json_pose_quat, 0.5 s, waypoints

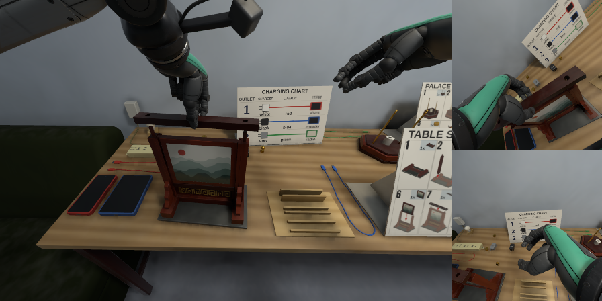R 487 -237 1181, 16 62 -77, 97 -25 1, 28, tips 15 25 125, 24 68 126, 6 68 125, -10 41 66, -22 39 59. L 468 61 1115, 2 5 -100, -99 14 -1, 20, tips 15 -28 124, 24 -63 125, 7 -63 126, -10 -43 56, -22 -42 51. Base. Head 0 30. Camera 161 0 1276, 78 0 -63, 0 -100 0
{"right": {"position": [0.487, -0.237, 1.181], "rotation": [0.205, -0.743, -0.577, -0.269], "gripper": 0.028, "thumb": [0.015, 0.025, 0.125], "index": [0.024, 0.068, 0.126], "middle": [0.006, 0.068, 0.125], "ring": [-0.010, 0.041, 0.066], "little": [-0.022, 0.039, 0.059]}, "left": {"position": [0.468, 0.061, 1.115], "rotation": [0.022, -0.657, 0.753, 0.013], "gripper": 0.020, "thumb": [0.015, -0.028, 0.124], "index": [0.024, -0.063, 0.125], "middle": [0.007, -0.063, 0.126], "ring": [-0.010, -0.043, 0.056], "little": [-0.022, -0.042, 0.051]}, "base": [0.000, 0.000, 0.000], "head": [-0.001, 0.524]}

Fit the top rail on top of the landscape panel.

{"right": {"gripper": 0.029, "index": [0.023, 0.068, 0.126]}, "left": {"position": [0.468, 0.060, 1.111], "rotation": [0.034, -0.674, 0.738, 0.011], "gripper": 0.006, "thumb": [0.016, -0.052, 0.116], "index": [0.022, -0.051, 0.122], "middle": [0.006, -0.051, 0.121], "ring": [-0.010, -0.043, 0.055]}}
